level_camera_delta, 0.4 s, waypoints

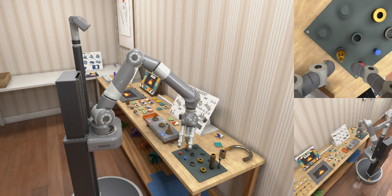R 249 721 1063, -2 100 -6, -36 -6 -93, 27, tips 0 -26 176, 30 122 159, 0 24 178, -30 122 159. Base. Camera 822, -1 39 92, 100 1 0

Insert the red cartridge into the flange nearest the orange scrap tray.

R500546501500500500501t500500499i500503497m500501499r500503497 B500500500
